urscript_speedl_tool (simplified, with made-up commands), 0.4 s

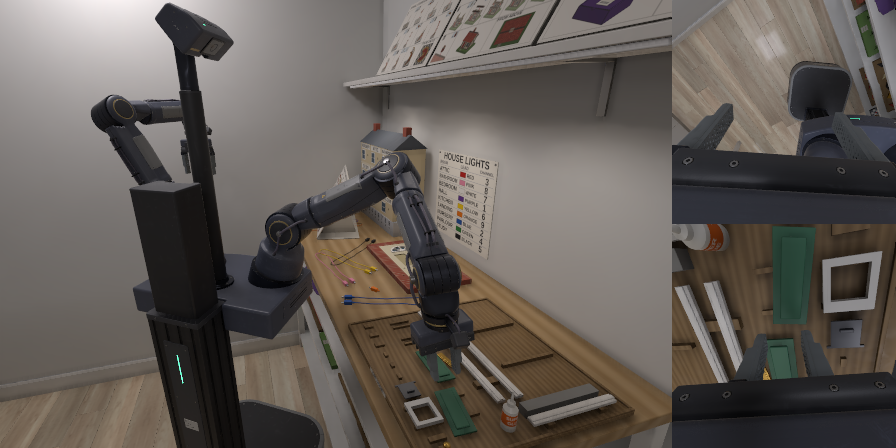R 206 525 605, 15 99 5, -97 15 -21, 37. L -533 241 1397, 0 100 0, 94 0 -34, 110. Base. Camera 1471, -1 32 95, 100 3 0

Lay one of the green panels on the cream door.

right: speedl(in_tool([0.124, 0.030, -0.006, 0.03, 0.03, 0.27]), a=5)
right: rq_move(170)
left: speedl(in_tool([-0.002, 0.000, -0.001, 0.00, 0.00, 0.00]), a=5)
left: rq_move(0)
set_base([0.000, 0.000, 0.000])
